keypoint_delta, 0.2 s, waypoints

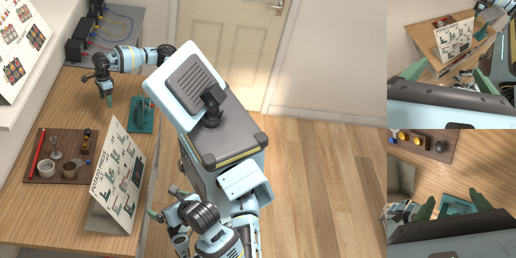R -285 1362 1553, 9 99 -13, -51 16 84, 82. L 27 1089 780, -46 63 63, 78 -5 62, 110. Base. Camera 1533, 7 70 72, 100 -10 0

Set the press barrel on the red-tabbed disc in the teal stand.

R491511479511489491489503472 L501499500499501500499500500
